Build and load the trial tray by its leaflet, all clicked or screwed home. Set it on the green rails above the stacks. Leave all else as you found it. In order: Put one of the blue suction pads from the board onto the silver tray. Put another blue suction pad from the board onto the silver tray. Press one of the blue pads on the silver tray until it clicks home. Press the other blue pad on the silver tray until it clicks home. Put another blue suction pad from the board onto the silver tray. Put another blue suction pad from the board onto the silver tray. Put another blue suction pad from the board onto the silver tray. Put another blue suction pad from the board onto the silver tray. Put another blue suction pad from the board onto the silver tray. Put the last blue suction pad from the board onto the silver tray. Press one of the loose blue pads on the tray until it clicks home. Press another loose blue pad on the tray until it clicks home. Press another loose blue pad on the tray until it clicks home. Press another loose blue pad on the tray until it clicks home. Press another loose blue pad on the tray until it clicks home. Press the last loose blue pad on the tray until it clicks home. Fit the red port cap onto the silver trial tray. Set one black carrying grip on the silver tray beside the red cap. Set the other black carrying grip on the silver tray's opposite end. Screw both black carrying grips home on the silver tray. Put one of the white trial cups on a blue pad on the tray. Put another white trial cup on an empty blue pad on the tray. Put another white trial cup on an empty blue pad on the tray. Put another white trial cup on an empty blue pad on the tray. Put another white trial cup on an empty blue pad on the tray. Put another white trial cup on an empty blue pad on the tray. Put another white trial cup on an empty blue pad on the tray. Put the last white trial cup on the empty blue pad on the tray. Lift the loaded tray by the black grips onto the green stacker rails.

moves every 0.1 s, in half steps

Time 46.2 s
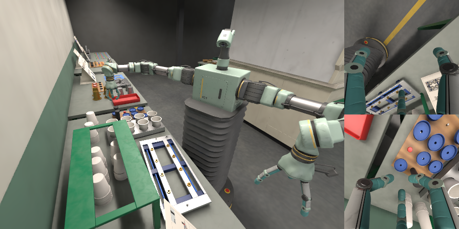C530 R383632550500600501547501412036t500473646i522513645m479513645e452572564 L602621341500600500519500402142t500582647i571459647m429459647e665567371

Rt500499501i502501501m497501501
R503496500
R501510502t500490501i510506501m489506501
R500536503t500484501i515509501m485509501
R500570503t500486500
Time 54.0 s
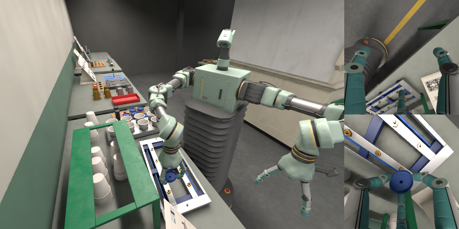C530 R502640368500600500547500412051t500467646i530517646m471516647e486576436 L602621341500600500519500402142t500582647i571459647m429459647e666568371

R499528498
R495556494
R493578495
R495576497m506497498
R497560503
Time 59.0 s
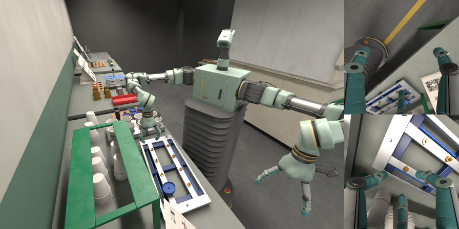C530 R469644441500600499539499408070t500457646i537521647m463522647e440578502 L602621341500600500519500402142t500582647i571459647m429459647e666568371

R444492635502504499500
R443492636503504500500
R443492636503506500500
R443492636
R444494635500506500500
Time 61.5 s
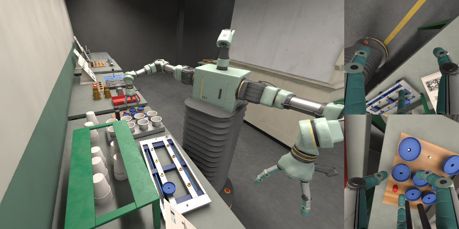C530 R415654567501600500525500403070t500457646i537521647m463522647e478574591 L602621341500600500519500402142t500582647i571459647m429459647e665568371

hold
hold
hold
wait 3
R502498499
R502500496
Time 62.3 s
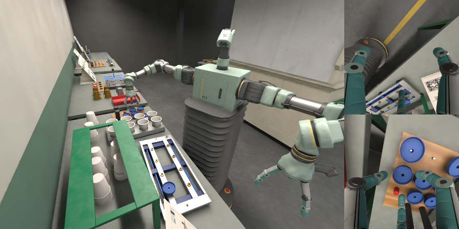C530 R415656568500600500525500403070t500457646i537521647m463522647e477575591 L602621341500600500519500402142t500582647i571459647m429459647e665568371

hold
hold
hold
hold
R503516500
R503536500
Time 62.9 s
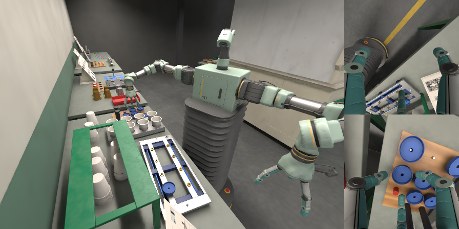C530 R415657567500600500525500403070t500457646i537521647m463522647e477575591 L602621341500600500519500402142t500582647i571459647m429459647e665568371

R503550500
R503548500t500504500i496498500m504498500
R503536500t500512500i489494500m510494500
R504524502m510494500
Rt500511500i490494500m510494500
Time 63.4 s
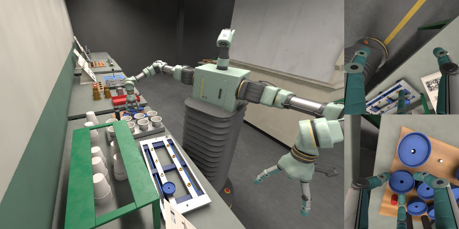C530 R415665567500600500525500403058t500464646i532519647m468519647e475576589 L602621341500600500519500402142t500582647i571459647m429459647e665568371

Rt500500499i497498499m502498499
Rt500503498i494497497m506497497
hold
Ri496497498m505498498
R501500502m504498499
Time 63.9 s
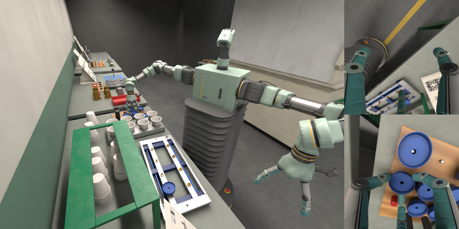C530 R415666567500600500525500403053t500465646i529517646m471517645e474576589 L602621341500600500519500402142t500582647i571459647m429459647e665568371

hold
Rm503498500
R503490500
R503476500
R503450497500496500500
R505420496500492500500
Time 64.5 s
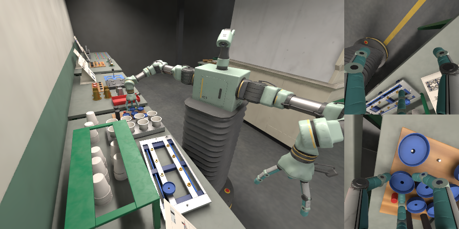C530 R415662567500600500526500403052t500465646i529517646m471517646e475576589 L602621341500600500519500402142t500582647i571459647m429459647e665568371

R517404476500486500500e522482518
R534400447500480500500e522484518
R550410416500476500500
R561420397500474500500m503497499
R568432386499474498500
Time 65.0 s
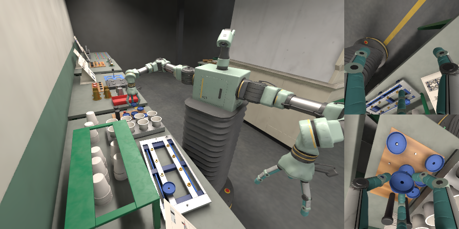C530 R423644554500600501539501408052t500465646i529517646m470517646e480572593 L602621341500600500519500402142t500582647i571459647m429459647e665568371

R571438384499474498500
R573444380499472498500e477496485
R573452380499472498500e466504476
R574462376500472500500i498497500
R574474376500474500500
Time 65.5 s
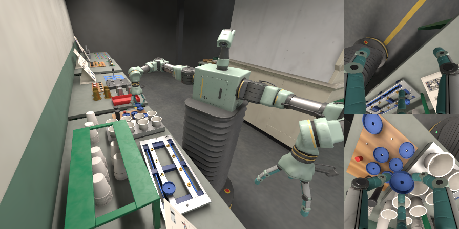C530 R435635532500600500554500416052t500465646i529517646m470517646e475571590 L602621341500600500519500402142t500582647i571459647m429459647e665568371

R575484373500474500500
R576490372499474498500
R576494372499474498500
R578496373499474498500
R578498373499474498500
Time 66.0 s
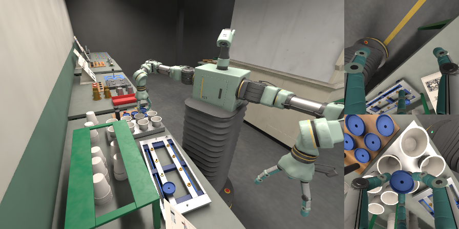C530 R452633504500600501570501428053t500465646i530516646m470517646e460572575 L602621341500600500519500402142t500582647i571459647m429459647e665568371

R578498373499474498500
R576498372499472498500
R576500372499472498500
R578502373499472498500e434510329
R578504373499474498500
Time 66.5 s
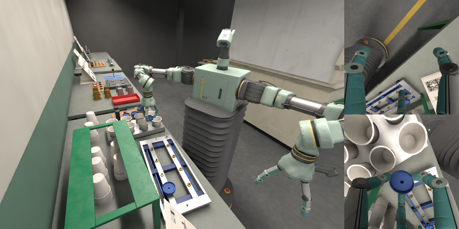C530 R467634477500600501582500443053t500465646i530516646m470517646e444575547 L602621341500600500519500402142t500582647i571459647m429459647e665568371

R576504374498474501500
R575504373498474501500
R575506373498474501500
R576506374499474498500i496498499m502496499
R578506373499474498500
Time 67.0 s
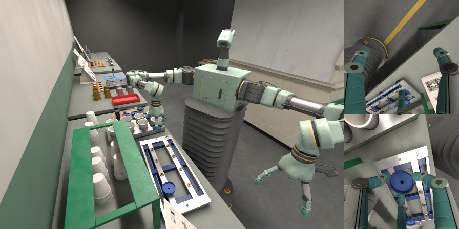C530 R480635454500600501590501457053t500465646i530516646m470517646e439577511 L602621341500600500519500402142t500582647i571459647m429459647e666568371

R576506374499472498500
R576506374499472498500
R576508374499472498500
R575506373497474500500i497498499m504498499
R575506373498474501500
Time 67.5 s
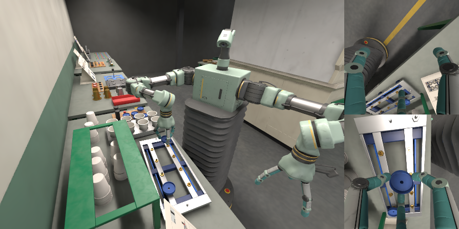C530 R497637426500600501597500477053t500465646i529516646m469516646e447579479 L602621341500600500519500402142t500582647i571459647m429459647e666568371

R575506373498474501500
R574506376498474501500
R574506376497474500500
R574506376497474500500
R576506374497472500500
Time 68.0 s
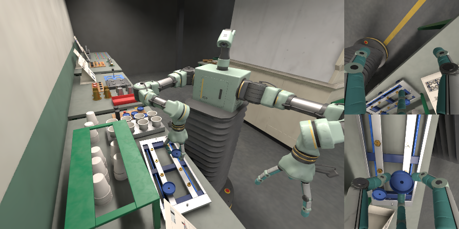C530 R512639400500600501600500495052t500465646i529516646m470516646e463578454 L602621341500600500519500402142t500582647i571459647m429459647e666568371

R576508374499472498500
R571506381497474500500
R563504393497478500500
R547502421497484500500
R528500455
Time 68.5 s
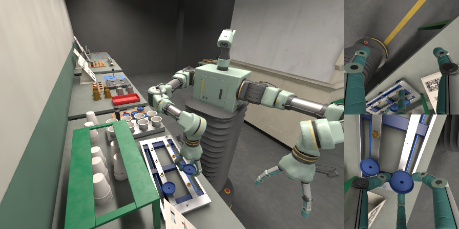C530 R525641378500600501599500511052t500465646i529516646m470516646e485577437 L602621341500600500519500402142t500582647i571459647m429459647e666568371

hold
R502496499498498501500
R500496503
hold
Ri498497499
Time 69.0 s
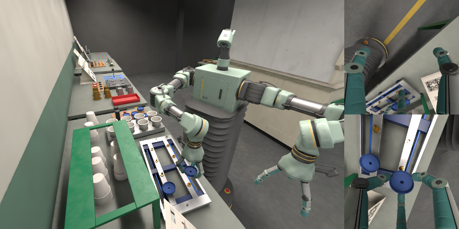C530 R526640376500600501599500512052t500465646i529516646m470516646e487577435 L602621341500600500519500402142t500582647i571459647m429459647e665568371

hold
hold
R499498506
R498498507
hold
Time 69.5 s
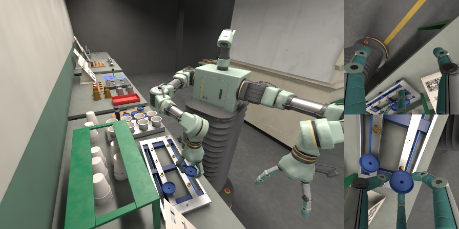C530 R526641376500600500599500512053t500465646i530515646m470516646e487577435 L602621341500600500519500402142t500582647i571459647m429459647e666568371

hold
hold
R501526502
R500554500
R502574499
R501574502
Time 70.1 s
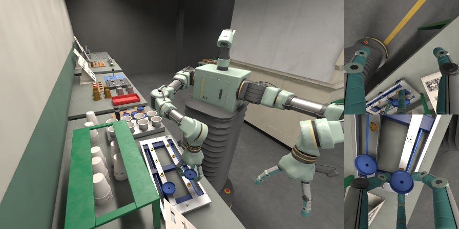C530 R526647376500600501599500512053t500465646i530515646m470516646e488581435 L602621341500600500519500402142t500582647i571459647m429459647e666568371

R501558502
R501542504
R500528503i497499499
R500522503
R501514504
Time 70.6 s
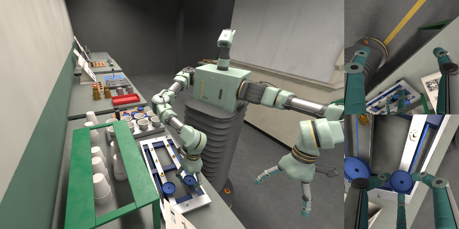C530 R526657376500600501599500512053t500465646i530516646m470516646e489587436 L602621341500600500519500402142t500582647i571459647m429459647e666568371

R501508504
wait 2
Rt500502500i497499500m502499500
Rt500501500i499500500m501500500
Rt500499500i501500500m499501500
Rt500498500i502501500m498501500
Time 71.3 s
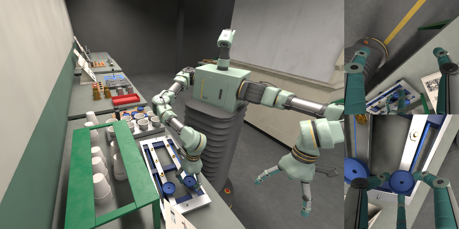C530 R526658376500600500599500512057t500463646i533517646m468517646e489588436 L602621341500600500519500402142t500582647i571459647m429459647e665568371

Rt500496500i503502500m497502500
Rt500494500i505504500m495503500
Rm495503500
Ri503503500
Rm498502500
hold
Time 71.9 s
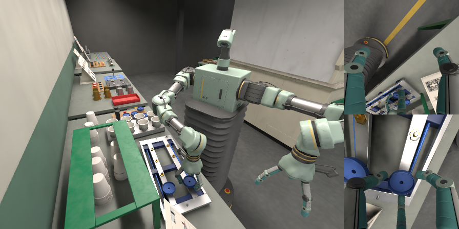C530 R526658376500600500599500512070t500457646i538521646m463521646e490588436 L602621341500600500519500402142t500582647i571459647m429459647e666568371

R500486503
R500464503
R498450504t500508500i493496500m507496500
R497446505t500511500i490495500m510494500
R497460505t500511500i490495500m510494500
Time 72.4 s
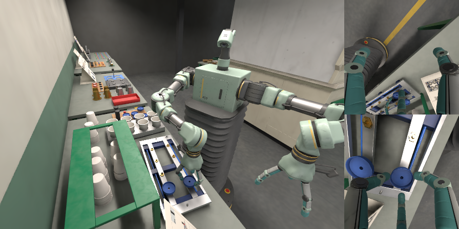C530 R526652376500600500599500512059t500463646i533519646m467519646e488584436 L602621341500600500519500402142t500582647i571459647m429459647e666568371

R498474504499500498500t500511500i490495500m510495500
Rt500511500i490494500m510495500
Rt500511500i490494500m510495500
Rt500511500i490494500m510494500
Rt500503499i496497498m504497498
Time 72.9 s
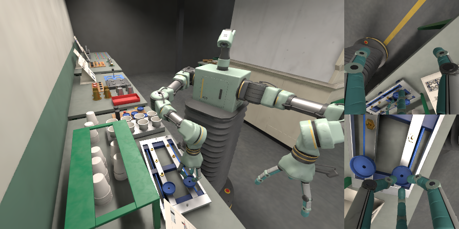C530 R526649376500600500599500512024t500481646i518510647m483510646e488583436 L602621341500600500519500402142t500582647i571459647m429459647e666568371

Rt500513494i483490491m517490491
Rt500501500i497499499m502499499
R498498504t500512495i485492492m515491492
Rt500496504i505503505m495503505
Rt500504498i495497498m505497498
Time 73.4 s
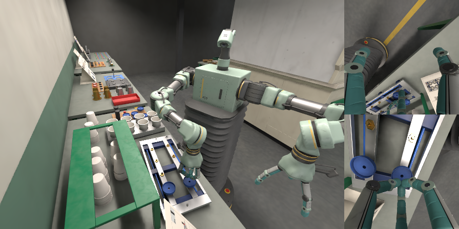C530 R525649376500600500599500512005t500488644i508505643m492504643e487583436 L602621341500600500519500402142t500582647i571459647m429459647e666568371

R500512503t500494504i507504505m493504505
R500538503m495503503
R500558503
R500564503
R500550503
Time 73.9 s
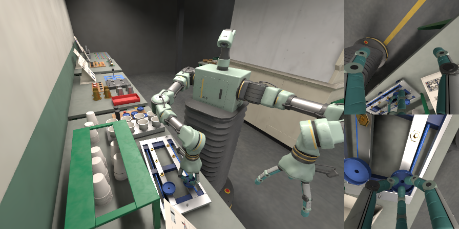C530 R525657376500600500599500512014t500485646i513507646m487508646e489587436 L602621341500600500519500402142t500582647i571459647m429459647e666568371

hold
R500512503
R500482503503500500500
R485464497t500503499i496497498m505497498
R456454487t500507497i491495495m510494495
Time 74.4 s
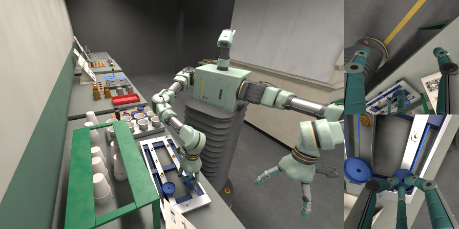C530 R524655375500600501599500512011t500486646i512507645m489507645e489587436 L602621340500600500519500402142t500582647i571459647m429459647e665568371

R424458476t500499501i501500501m499500501
R404472470
R396488466t500495502
R399502464m497502501
R416518470i501501500
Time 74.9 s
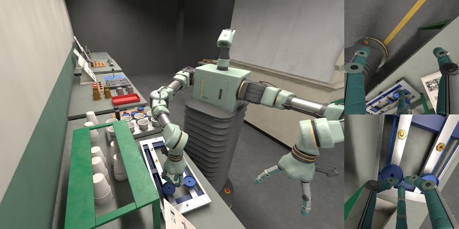C530 R506651368500600501599500512015t500484646i514507647m487508647e487582436 L602621341500600500519500402142t500582647i571459647m429459647e666568371

R449530482
R478540495
R494546502
R499542506
hold
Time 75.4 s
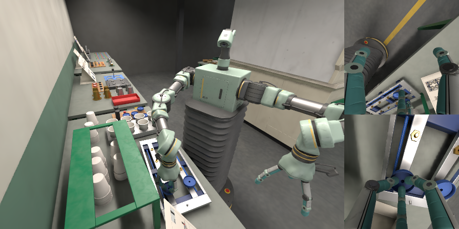C530 R501657366500600500599500512015t500485646i514508646m487508646e490586435 L602621341500600500519500402142t500582647i571459647m429459647e666568371

R499530506
Rt500503499i495497498m505497498
Rt500508497i490494495m511493495
Rt500513494i484491491m517490491
Rt500512495i485491491m515490491
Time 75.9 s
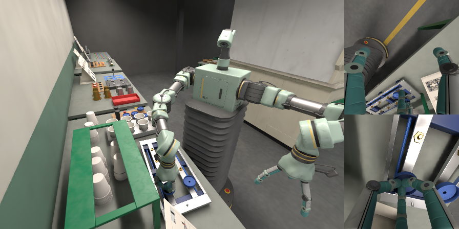C530 R499658366499600500599501511000t500491642i507504642m495503642e490586435 L602621341500600500519500402142t500582647i571459647m429459647e665568371

Rt500506498i490495494m509495494
R512514508t500504499i492496496m507496496
R512490508t500501501i496499499m503498499
R512456508t500494503i504503502m495503502
R506416513t500490504i509506504m490506504
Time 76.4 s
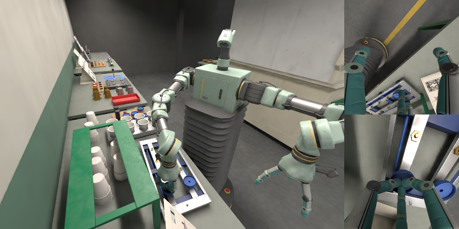C530 R501656366500600500599500512003t500489644i508504643m493504643e490586435 L602621341500600500519500402142t500582647i571459647m429459647e666568371

R493380523t500490504i510507504m489507504
R484376554t500485502i515509503m484509503
R474392583t500480501i519511501m481511501
R465426610t500477500i521512500m479512500e395462574
R458458626t500483500i516509500e392480589
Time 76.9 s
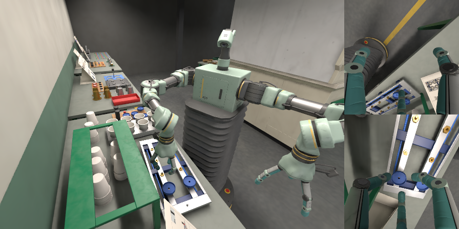C530 R498636376500600500599500512051t500466647i528516646m471516647e475572444 L602621341500600500519500402142t500582647i571459647m429459647e666568371

R456484636e396500597
R454498640
R455502642
R455504642
R455506642
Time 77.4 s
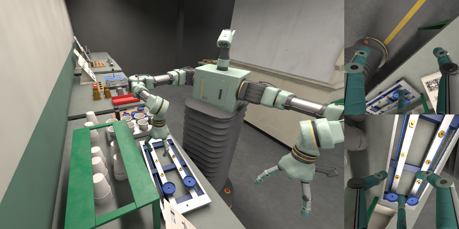C530 R489635403500600500599500512071t500457647i537522646m462522646e454572465 L602621341500600500519500402142t500582647i571459647m429459647e666568371

R454508640
R454508640
R454506640
R454506640
R454506640
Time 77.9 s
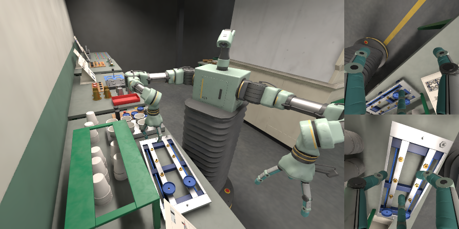C530 R478636434500600500599500512071t500457647i538522646m462522646e442573491 L602621341500600500519500402142t500582647i571459647m429459647e666568371

R454506640
R455506642
R457506640
R457506640
R455506639
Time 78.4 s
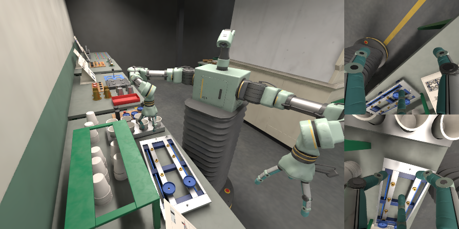C530 R469638461500600500599500512071t500457647i538522646m462522646e439573522 L602621341500600500519500402142t500582647i571459647m429459647e666568371

R455506639
R455506639
R455506639
R455506639
R455506639
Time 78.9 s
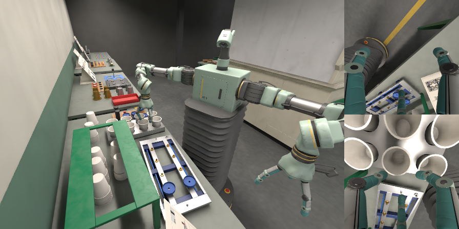C530 R461639486500600500599500512071t500457647i538522646m462522646e447574555 L602621341500600500519500402142t500582647i571459647m429459647e666568371

R455506639
R455506639
R455506639
R455506639e601502606 Le497500497
R455506639e600502592
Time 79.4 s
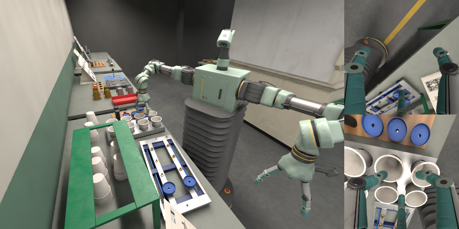C530 R451641514500600500599500512071t500457647i538522646m462522646e466574582 L602621341500600500519500402142t500582647i571459647m429459647e665568371

R454508637e594500578
R454512637e588496565
R455514639e581494553
R457516638e572494545
R457518638e562492535
